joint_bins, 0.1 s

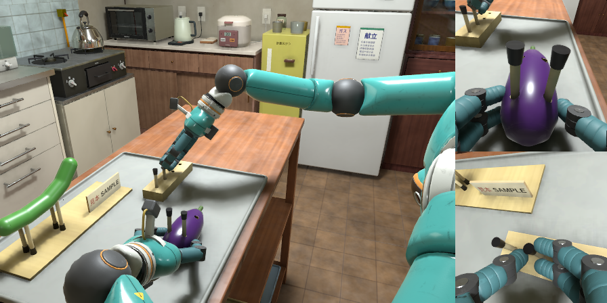R joints 104 20 -50 64 67 -63 115, 655 169 72, 31 57 -76, 61 -73 -30, 5, tips 0 -11 146, 12 11 147, -12 10 147. L joints 14 64 20 107 -61 65 -153, 462 317 38, 37 -81 -45, -91 -42 1, 45, tips 0 31 145, 12 -31 146, -12 -31 146. Torso joints 348. Base. Camera 72 643 450, 59 -69 -43, -76 -65 1

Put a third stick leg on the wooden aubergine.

128 128 128 128 128 128 128 4 128 126 128 128 129 128 128 126 128 128 128 128 128 128 128 128 60 128 128 128 128 128 128 128 128 128 128 128 128 128
